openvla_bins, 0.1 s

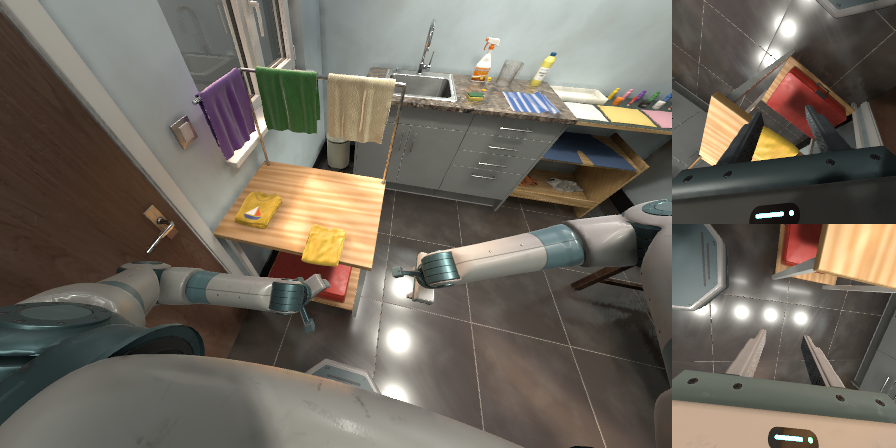R 251 203 739, 6 39 92, 22 -90 37, 60. L -64 231 771, 20 24 95, -82 58 2, 72. Base. Head 14 52. Camera 1619, 0 -61 -79

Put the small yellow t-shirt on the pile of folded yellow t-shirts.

128 128 128 128 128 128 120 127 126 132 134 127 117 143 128 128 128 128 128
